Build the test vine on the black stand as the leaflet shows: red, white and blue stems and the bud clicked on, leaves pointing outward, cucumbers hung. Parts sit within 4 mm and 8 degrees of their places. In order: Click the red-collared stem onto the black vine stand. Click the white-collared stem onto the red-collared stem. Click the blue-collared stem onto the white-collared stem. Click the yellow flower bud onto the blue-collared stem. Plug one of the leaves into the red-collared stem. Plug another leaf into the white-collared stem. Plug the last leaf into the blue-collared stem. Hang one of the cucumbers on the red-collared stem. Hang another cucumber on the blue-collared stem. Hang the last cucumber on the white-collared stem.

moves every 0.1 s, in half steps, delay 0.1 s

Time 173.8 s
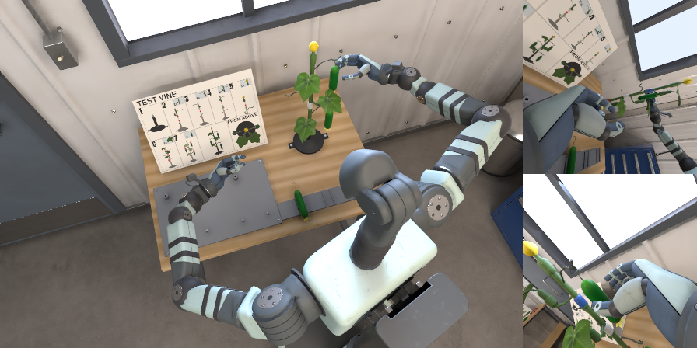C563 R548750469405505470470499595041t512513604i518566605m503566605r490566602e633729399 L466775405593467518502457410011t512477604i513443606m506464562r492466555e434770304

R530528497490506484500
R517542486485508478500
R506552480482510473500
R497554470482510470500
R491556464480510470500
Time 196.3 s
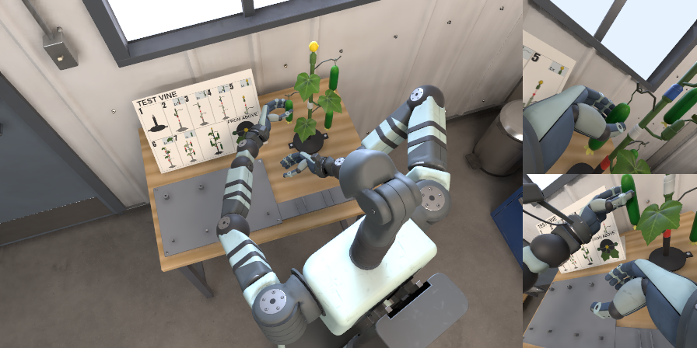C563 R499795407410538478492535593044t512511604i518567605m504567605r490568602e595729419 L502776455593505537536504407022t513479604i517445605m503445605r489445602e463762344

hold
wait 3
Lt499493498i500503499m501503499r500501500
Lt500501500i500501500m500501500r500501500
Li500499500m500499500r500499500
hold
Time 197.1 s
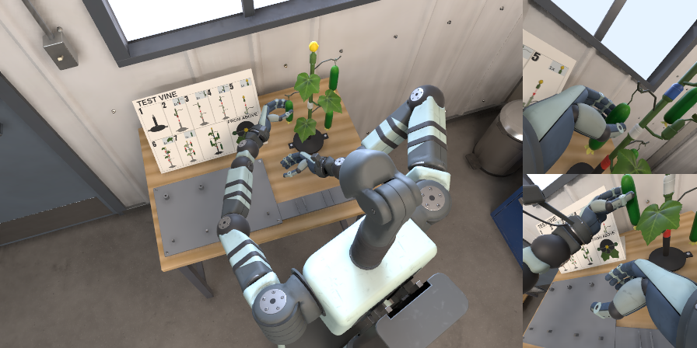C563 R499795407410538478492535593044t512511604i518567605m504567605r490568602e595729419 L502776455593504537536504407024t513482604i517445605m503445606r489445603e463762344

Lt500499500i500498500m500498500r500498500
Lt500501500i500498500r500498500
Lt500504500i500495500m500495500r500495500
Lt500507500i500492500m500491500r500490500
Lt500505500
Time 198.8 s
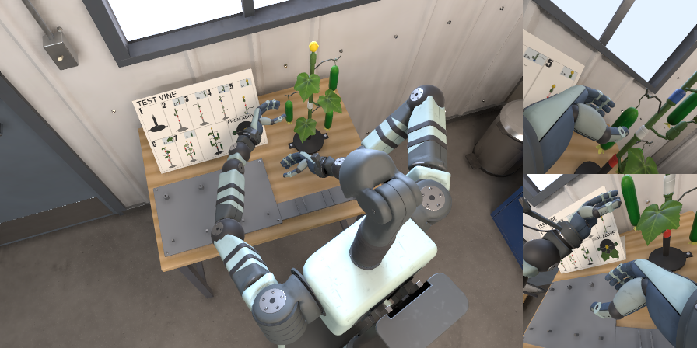C563 R499795407410538478492535593044t512511604i518567605m504567605r490568602e595729419 L493776451593505537537504407040t513487604i517435605m503434606r489433603e456763339

L451494478
L454494478
L457494481
L465496484
L478498488
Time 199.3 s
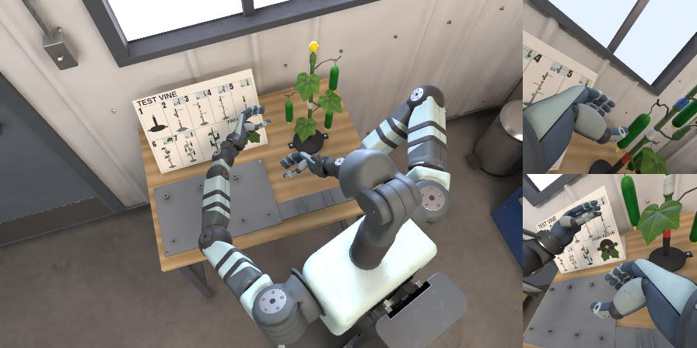C563 R499795407410538478492535593044t512511604i518567605m504567605r490568602e595729419 L481775447593505537536504407040t513487604i517435605m503434606r489433603e450762335

hold
L499498496
hold
hold
hold
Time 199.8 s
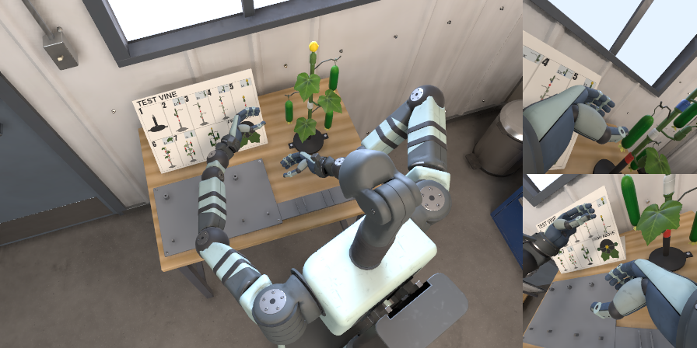C563 R499795407410538478492535593044t512511604i518567605m504567605r490568602e595729419 L479775446593504536536504407040t513487604i517435605m503434606r489433603e449762334

hold
hold
hold
hold
hold
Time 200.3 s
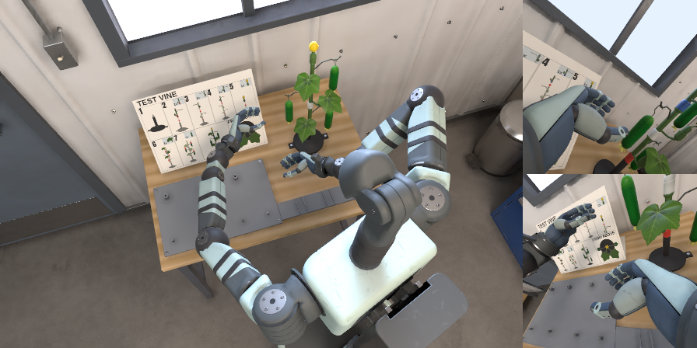C563 R499795407410538478492535593044t512511604i518567605m504567605r490568602e595729419 L479775446593504537536504407040t513487604i517435605m503434606r489433603e449762334

done
